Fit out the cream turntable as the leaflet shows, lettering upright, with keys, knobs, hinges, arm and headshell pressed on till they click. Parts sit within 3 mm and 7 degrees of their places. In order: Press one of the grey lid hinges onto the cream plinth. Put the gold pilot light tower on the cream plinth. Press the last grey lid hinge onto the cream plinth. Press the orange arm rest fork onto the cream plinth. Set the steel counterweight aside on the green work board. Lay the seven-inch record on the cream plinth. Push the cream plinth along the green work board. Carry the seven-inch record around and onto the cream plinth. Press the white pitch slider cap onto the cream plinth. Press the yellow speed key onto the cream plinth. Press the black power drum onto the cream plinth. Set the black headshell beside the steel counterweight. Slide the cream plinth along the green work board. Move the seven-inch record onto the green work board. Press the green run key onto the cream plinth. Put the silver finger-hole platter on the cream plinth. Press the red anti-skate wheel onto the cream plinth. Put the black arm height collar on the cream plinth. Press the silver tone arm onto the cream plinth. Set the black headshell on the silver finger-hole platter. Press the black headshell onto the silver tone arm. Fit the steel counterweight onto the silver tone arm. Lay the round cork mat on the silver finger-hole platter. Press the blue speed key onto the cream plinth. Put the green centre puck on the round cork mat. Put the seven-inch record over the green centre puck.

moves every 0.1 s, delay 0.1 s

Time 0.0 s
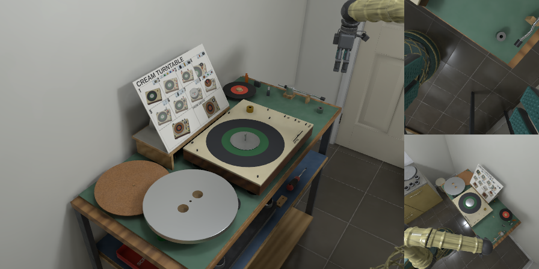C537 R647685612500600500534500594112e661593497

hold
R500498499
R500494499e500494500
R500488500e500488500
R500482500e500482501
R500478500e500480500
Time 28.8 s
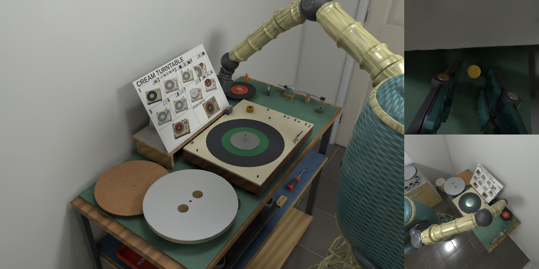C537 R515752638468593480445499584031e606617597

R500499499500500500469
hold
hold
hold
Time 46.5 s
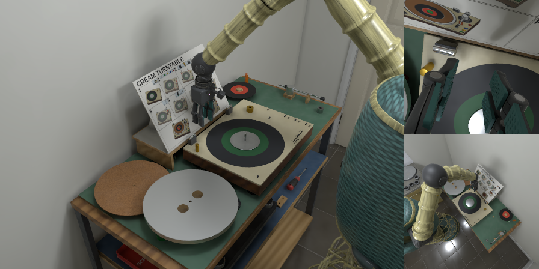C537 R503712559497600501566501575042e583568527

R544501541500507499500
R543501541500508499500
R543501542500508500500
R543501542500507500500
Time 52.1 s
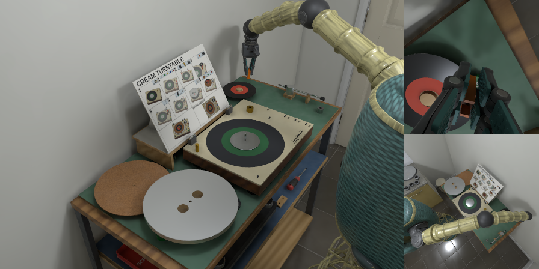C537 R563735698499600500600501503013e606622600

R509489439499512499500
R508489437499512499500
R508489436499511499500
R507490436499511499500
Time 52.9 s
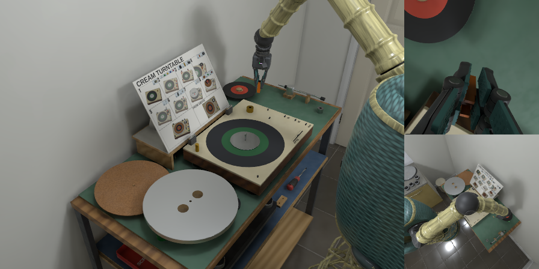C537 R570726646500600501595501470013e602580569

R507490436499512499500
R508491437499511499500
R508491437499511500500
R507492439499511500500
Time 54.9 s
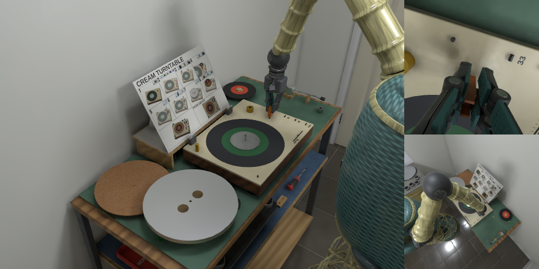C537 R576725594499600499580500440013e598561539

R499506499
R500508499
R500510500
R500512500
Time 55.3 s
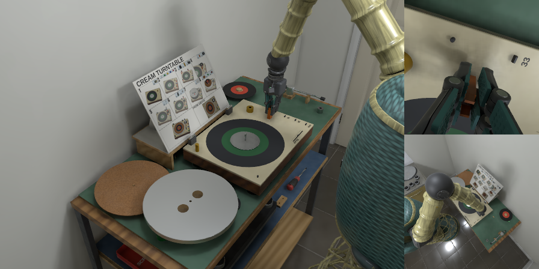C537 R576728594499600499580500440013e597563541

R500513500
hold
hold
R500507500
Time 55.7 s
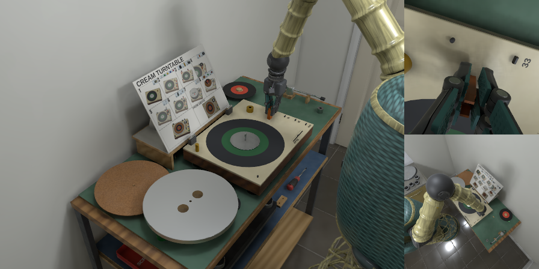C537 R576728594499600499580500440013e597563542

R500501500500501500525
R500500500
R501500499500500500500
R501499499
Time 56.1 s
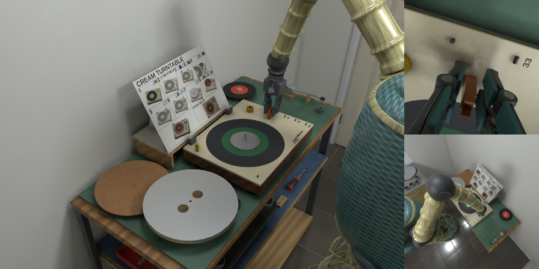C537 R576728594499600499579500439036e598563542

R500496499
R500484500
R503473502500500500507
R519478511
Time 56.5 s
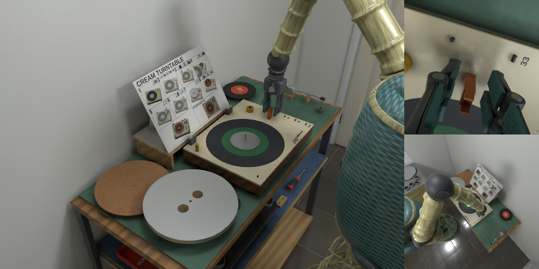C537 R576725594499600499580500439038e598562540

R537493521
R548509530
R551519532
R550522530
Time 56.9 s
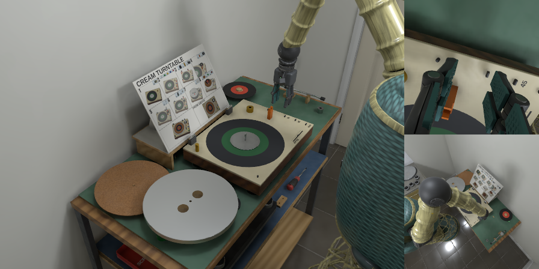C537 R590721602498600499579500439045e608558546

R550522529501500499500
R550522530
R551522531
R551523531
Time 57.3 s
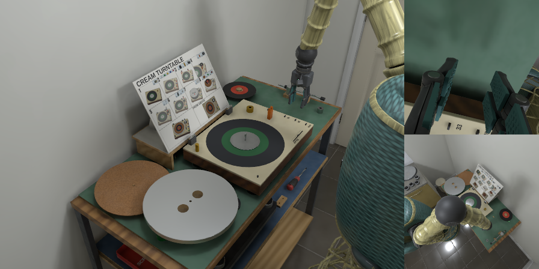C537 R612731615499600499580500439045e621564565

R550522530
R547520528
R543518525
R531513519501500499500
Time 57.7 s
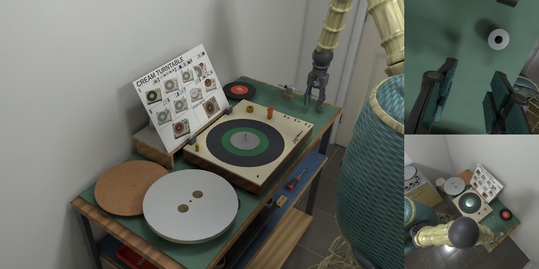C537 R633740628499600498580500439045e636571581

R519508512
R508503505
hold
hold
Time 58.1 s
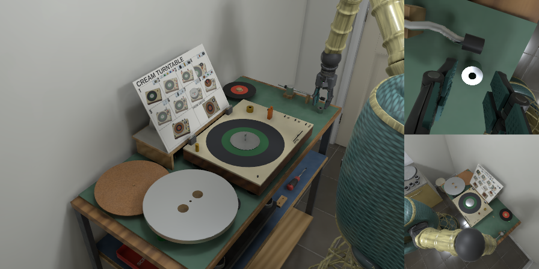C537 R643745634500600499580500439045e643576587

hold
hold
hold
hold
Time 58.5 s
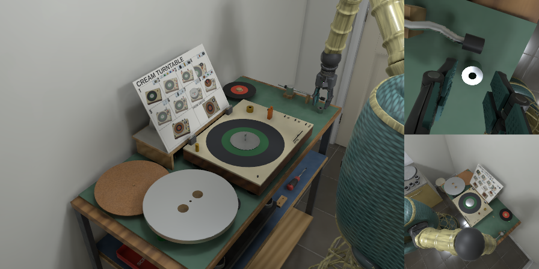C537 R643745634500600499580500439045e642576586

R499499499
hold
hold
hold
R501508498
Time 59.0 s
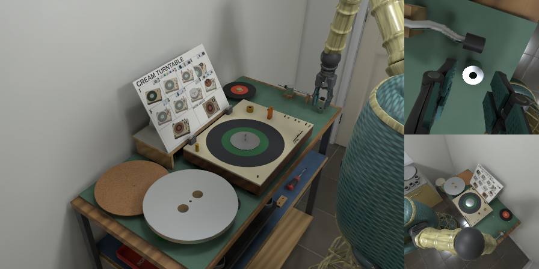C537 R643745633500600499580500439045e642576586

R502517496
R502521497
R501518500
R500509500
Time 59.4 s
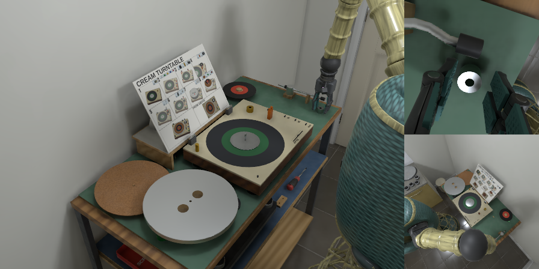C537 R644752633500600499580499439045e643581591

hold
R499499499
hold
hold
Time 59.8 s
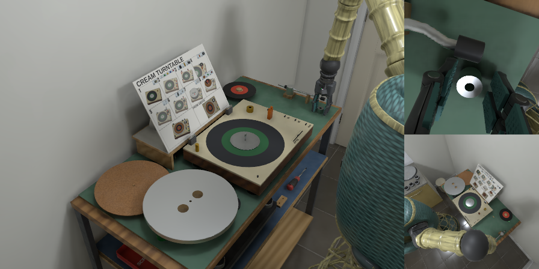C537 R644753633500600499580500439045e643582592

hold
R500499499501500500460
R500499499501500500460
R500499499500500500460
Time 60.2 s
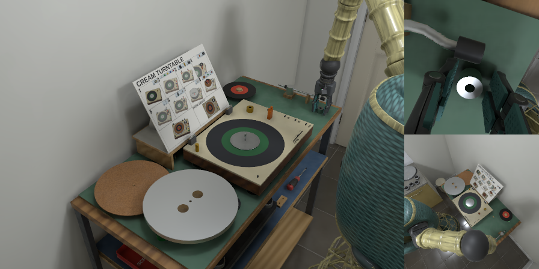C537 R644753633500600500580500439035e643582592

R500500499500500500474
hold
hold
R497493500
R491481501
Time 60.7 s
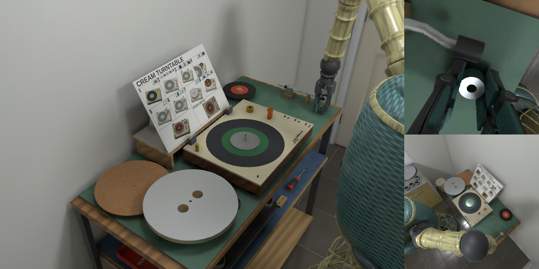C537 R644753633500600500580500439026e643581591

R476478502
R455486504
R440494507
R437498508
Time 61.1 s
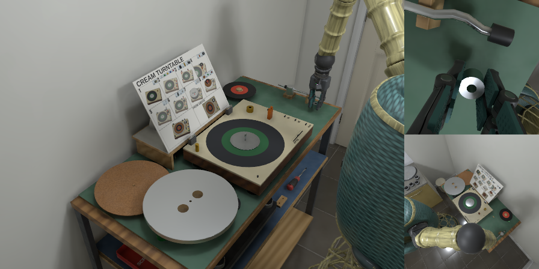C537 R633746634500600500580500439026e634578586

R438498509
R438496508
R438496507
R437497507
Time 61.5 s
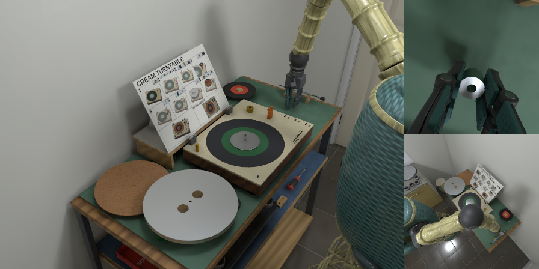C537 R606745638500600500580500439026e614582580

R437498508
R438497508
R438497508
R438497508
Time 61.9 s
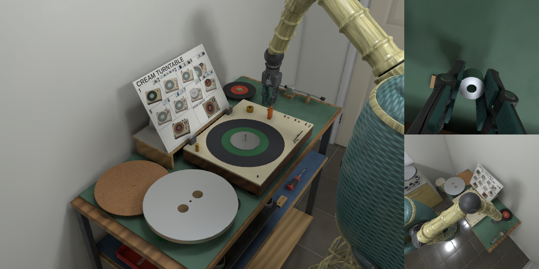C537 R579745642500600500579500439026e596589573

R438497508
R438497508
R441498507
R447500506
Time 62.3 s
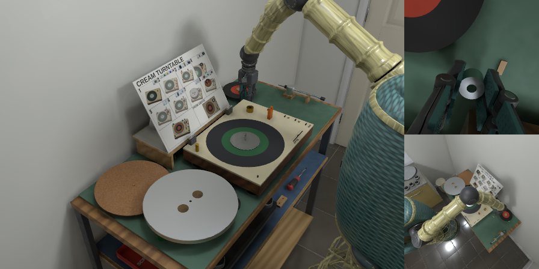C537 R552744645500600500580500439026e582598568

R463507505
R482516503
R496517501500500501500
hold
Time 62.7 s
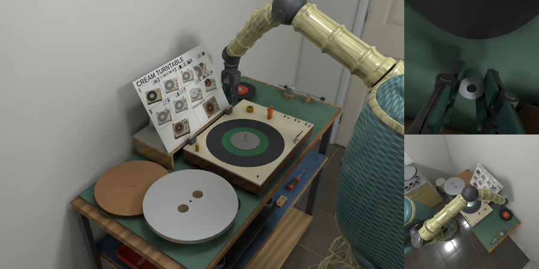C537 R535747647500600500580500439026e575609567

hold
hold
hold
hold
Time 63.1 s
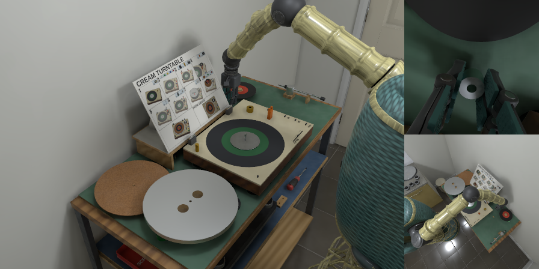C537 R535749647499600500580500440026e575610567

hold
hold
hold
R501499500
hold
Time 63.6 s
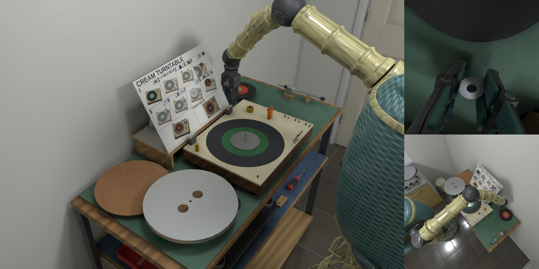C537 R535749648500600500580500440026e575610567

hold
hold
hold
R499504500
R499508500
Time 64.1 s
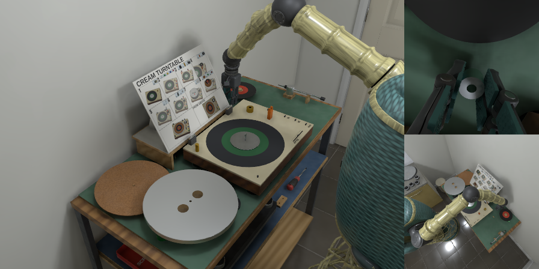C537 R535749648500600500580500440026e575610568

R499510501
R499508501
R499505500
hold
